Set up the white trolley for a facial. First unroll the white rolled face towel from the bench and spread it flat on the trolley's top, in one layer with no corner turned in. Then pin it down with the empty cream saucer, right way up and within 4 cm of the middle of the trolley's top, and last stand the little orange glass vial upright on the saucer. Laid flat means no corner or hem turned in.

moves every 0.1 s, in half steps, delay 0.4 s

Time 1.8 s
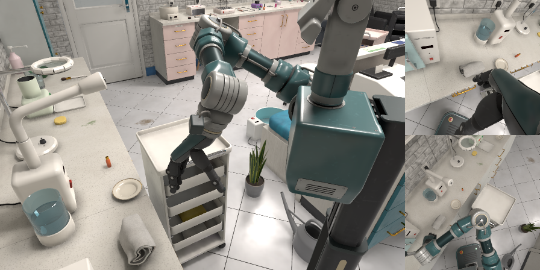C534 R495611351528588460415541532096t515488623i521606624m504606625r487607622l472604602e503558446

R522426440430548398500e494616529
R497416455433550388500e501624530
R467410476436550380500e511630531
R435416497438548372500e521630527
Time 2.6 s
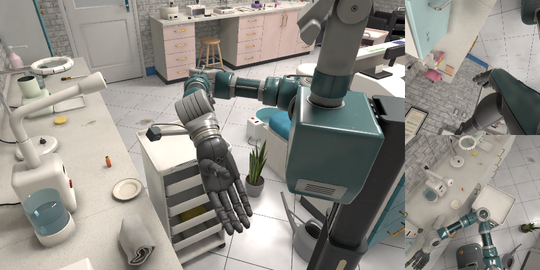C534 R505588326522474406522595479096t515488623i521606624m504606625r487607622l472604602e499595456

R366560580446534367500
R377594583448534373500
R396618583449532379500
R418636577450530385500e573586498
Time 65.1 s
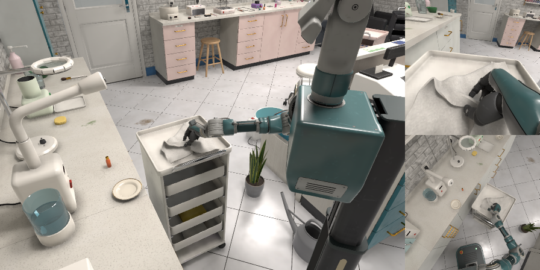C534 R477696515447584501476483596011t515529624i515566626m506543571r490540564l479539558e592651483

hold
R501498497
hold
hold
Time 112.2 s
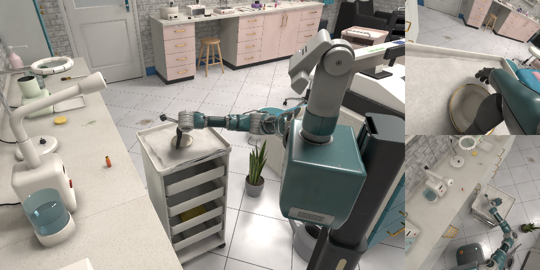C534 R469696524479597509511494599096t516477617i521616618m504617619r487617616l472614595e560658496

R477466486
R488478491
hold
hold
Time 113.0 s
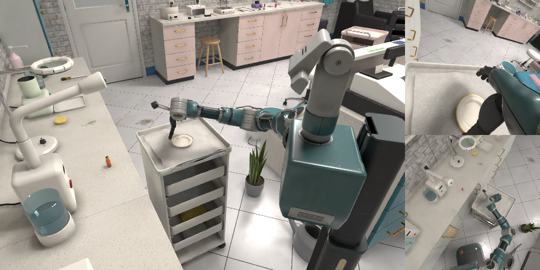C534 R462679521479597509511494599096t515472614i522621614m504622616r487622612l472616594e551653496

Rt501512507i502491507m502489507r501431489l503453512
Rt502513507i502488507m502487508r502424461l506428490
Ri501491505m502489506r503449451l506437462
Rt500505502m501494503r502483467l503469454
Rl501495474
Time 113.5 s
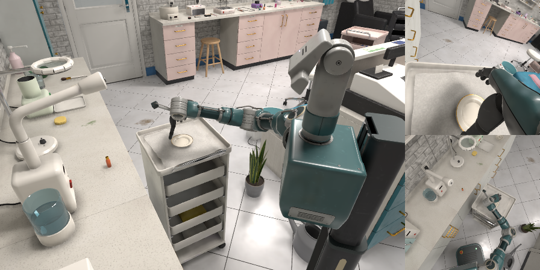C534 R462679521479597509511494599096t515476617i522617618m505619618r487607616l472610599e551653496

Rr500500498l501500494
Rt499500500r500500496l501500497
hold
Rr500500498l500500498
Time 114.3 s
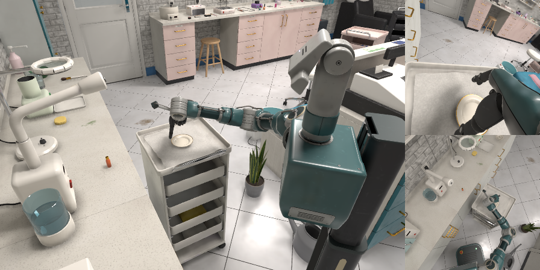C534 R463679521479597509511494599096t515487623i523604625m507607625r490540567l479539560e551653496

R475490466498490513500t500506501i500499500
R459484447497486518500t500503501i501501500
R450482436496484521500t500506502i501501500m500496501r500500498l500500499
R442478430495482526500t500501500i501504498m500498500r500500499l501500500e483510487
R442480430495482526500t500504500i500498499m500493500
R444478429495482526500i500493499m500496499r500500501
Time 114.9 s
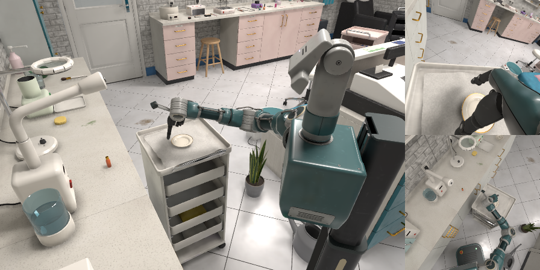C534 R458678515472596506506496600095t515491624i523599626m507605625r490540567l479539560e550655495

R444480429495482526500t500505500i500494499m500494500
R442480430495480526500t500504500i500496498m500495500
R443480432495480526500t500506500i500495499m500493500
R443480432495482526500i500496500e479512480
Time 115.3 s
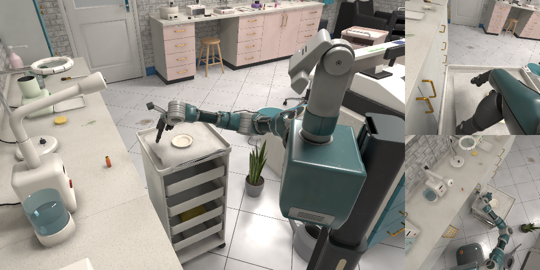C534 R446674503457590499495499600088t515495625i524597627m506600625r490540566l479539560e547656492

R443482432495482526500t500505500i500495500m500494500e476510479
R439488436494484522500t500509500i500495500m500495500e470510473
R438496444496488516500t500505500m500494500e464510468
R438506451497494511500t500509500i500495500m500495500e458506465
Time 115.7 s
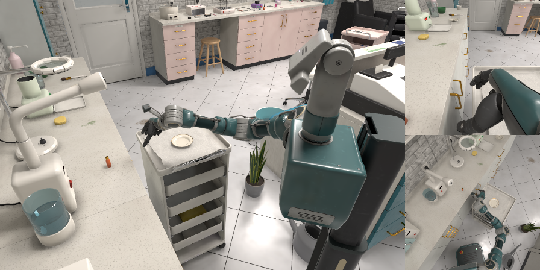C534 R433670489442581489482500598075t515501625i524590625m506593625r490540566l479539560e543660488

R441514460t500504500i500495500m500494500
R448516468i500495500m500495500
R458512476501500502500t500503500i500495500m500495500
R477506486t500503500m500495500
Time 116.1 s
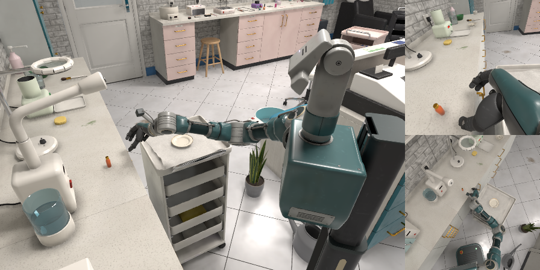C534 R419668475433571480472500596060t515509625i524584625m506585625r490540566l479539560e534662480

R493502492t500503500
Ri500498500m500499500r500500499
Ri500499500m500499500
R501500497t500502500i500499500m500499500
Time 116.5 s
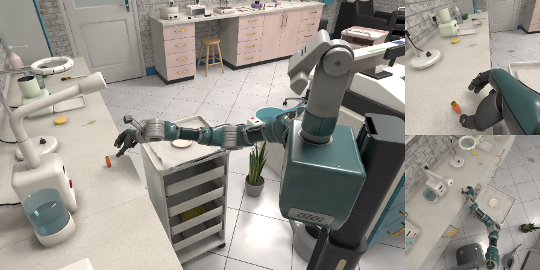C534 R410671470432571480472500596050t515514625i523578625m506579625r490540566l479539560e527662474

R491508496t499501500m500499500
R479520492t500503500i500498500
R472528489t500506499i500496500m500498500r500500498l500500498
R470530488t500504500i500497500m500497500r500500501l499500500
R472526489t500504500m500498500r500501500
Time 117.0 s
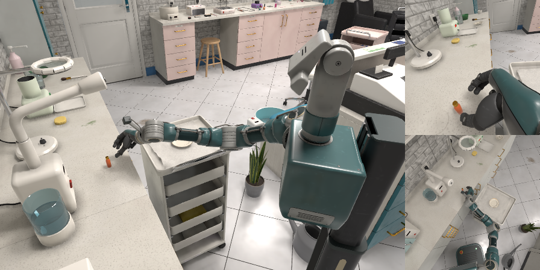C534 R409672470432571480472500596046t515516625i523576625m506577625r490540566l479539560e527662474

R476522491t499500500i500499500r500500501l500500501
R482516492t500501500i500498500m500499500
R485514495t500505499i500496500m500497500r500500498l501500498
R491508493t500499500i500499500m500501500r500500501l501500500
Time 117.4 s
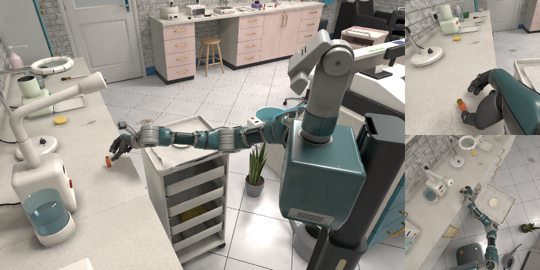C534 R403678469432571480472500596038t515521624i523573625m506575625r490540565l478539559e523663469

Rt500499500i500501500m500499500r500500501
Rr500500501l500500501
hold
hold
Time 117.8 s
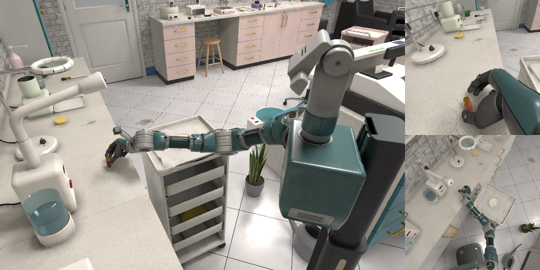C534 R399681468432571480472500596033t515523624i523570625m506573625r490540565l479539559e521662466

hold
Rt500504500i500495500m500496500
Rt500505500
Rt500505500i500495500m500496500
Rt500504500i500495500m500496500
Rt500504500i500495500m500496500
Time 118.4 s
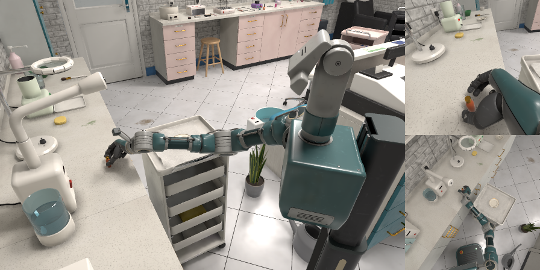C534 R399681467432571480472500596036t515521624i523572625m506572625r490540566l479539560e521662466

Rt500504500i500495500m500496500
Rt500504500i500494500m500496500
Rt500504500i500494500m500496500
Rt500504500i500494500m500496500
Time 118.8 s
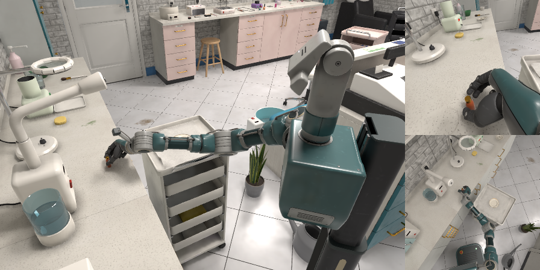C534 R399681467432571480472500596024t515527624i523565626m506567625r490540566l479539560e521662466

Rt500499500i500499499m500496500
Rm500496500
Ri500500499m500495500
Rt500505499i500498500m500500499
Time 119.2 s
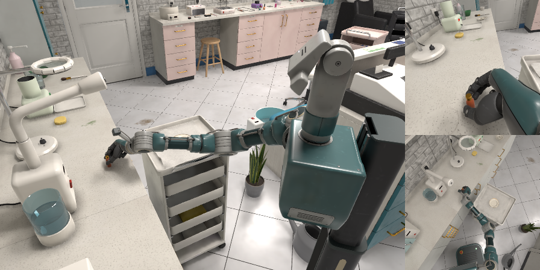C534 R399681467432571480472500596016t515530624i524560626m506563625r490540566l479539560e521662466

Rt501511498i499496500m500499499r500500499l500500499
Rt501515496i499494498m500498498r500500497l501500497
Rt501509498i499495499
Rt500507498i499494498r500500497
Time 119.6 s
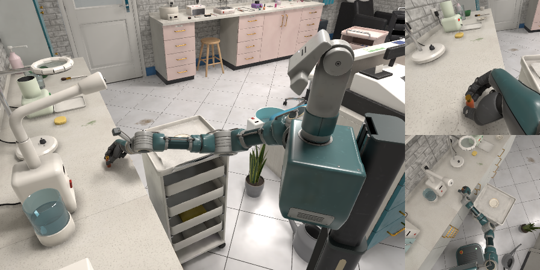C534 R399681467432571480472500596015t515529625i524559625m506558626r490540566l479539560e521662466

Rr500500497l501500497
hold
hold
R501478497t501508498r500500497l500500498
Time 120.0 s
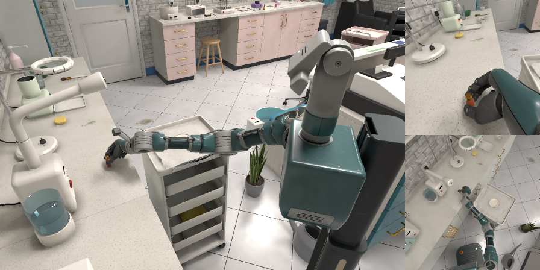C534 R399681467432571480472500596012t515532624i524559626m506560625r490540563l479539557e521662466

R504460500e494482510
R518446510500502500500
R538454524500506500500r500501498l500501499
R561472540500510500500
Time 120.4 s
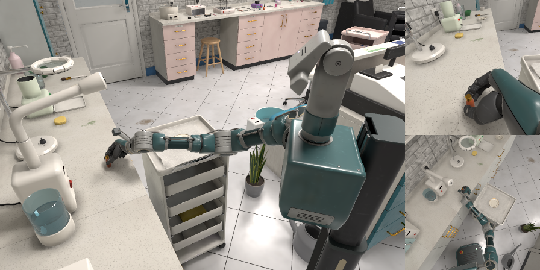C534 R399681467432571480472500596012t515531624i524558626m506560625r490540561l479539555e521662466

R578492553500512500500
R587500560500514500500t502510498i499494498r499501499l500501499e567518551
R588502562500514500500t502511497m500496498e570512551
R588502562500514500500i499493498r499501499l500501499e573508548
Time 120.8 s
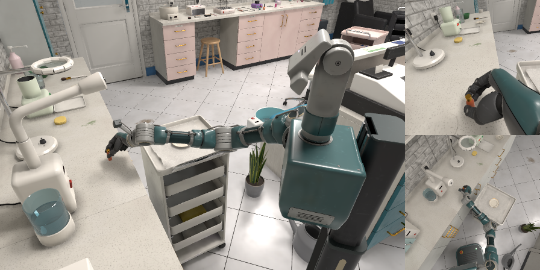C534 R402673470432571481474500596012t514532624i524558626m506560625r491540558l479539553e522660470

R588502562500514500500m499495498r500501499l500501499e575508544
R590502561500514500500e576504541
R588502562499516498500i498493497r500501499e576498538
R589502563499516498500
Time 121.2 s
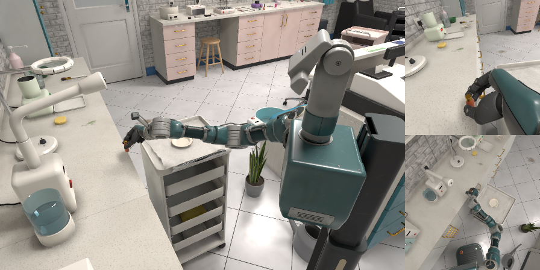C534 R421672484430571489484500599012t515532624i524558626m507559625r490541557l478541552e539664482

R588502562500514500500
R588502562502514499500t502509497i499494498m500497499
R588500562502514499500t502508498i499495498m500498499e582478533
R587502560500516500500e582470533
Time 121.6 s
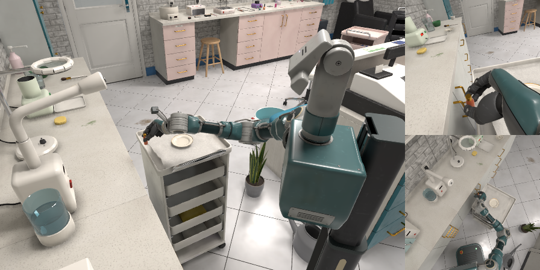C534 R439672497429571496495500600011t515532624i524557625m506559625r490542556l478542551e555664490

R586504558500514500500
R577514554499514498500t501508498
R565526547499512498500
R542542528
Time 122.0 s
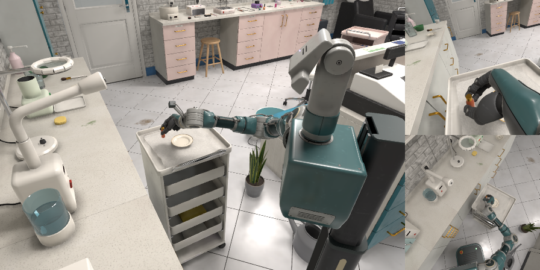C534 R458673511429571504505500600012t515532624i524558625m506559625r490543556l478542551e572660497

R522552513
R507556503
R502552499500502500500e504516491
R501538497e500510493
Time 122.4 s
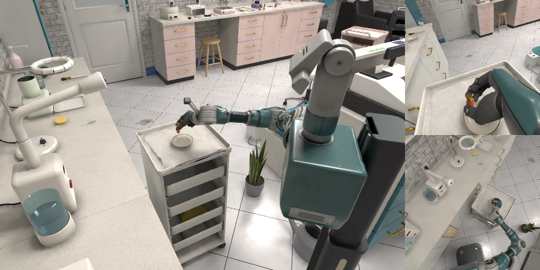C534 R471676521430571509513500599012t515532624i524558625m506559625r490543556l478542551e583656499

R501526497
R501518497
R501516497
R501508497
